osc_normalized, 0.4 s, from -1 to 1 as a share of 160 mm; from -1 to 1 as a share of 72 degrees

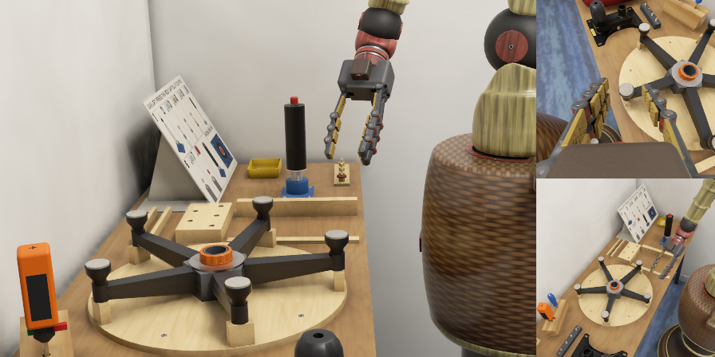R 319 115 247, 11 72 -69, 99 -15 0, 51. Base. Camera 87 1429 582, 27 -92 -28, -96 -27 -4

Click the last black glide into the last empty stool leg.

done
